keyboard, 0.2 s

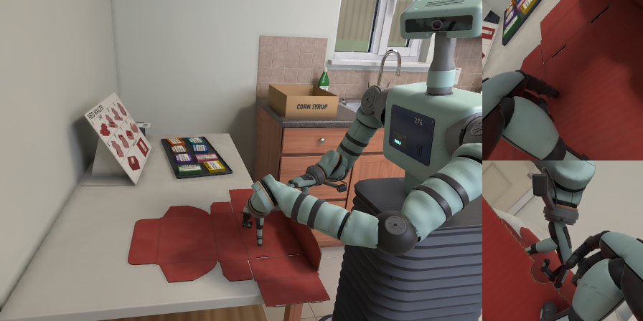R 158 482 892, -45 85 -26, -74 -52 -43, 30, tips 13 9 92, 13 68 91, 5 36 63. L 55 549 841, 0 100 -1, 42 -1 -91, 63, tips 12 12 103, 13 -92 103, 5 -36 62. Base. Camera 1359, 2 36 93, 100 -5 0

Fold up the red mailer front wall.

R> a31 f3 s4 i1 l2 x3 thumb 0 1 -1 L> x14
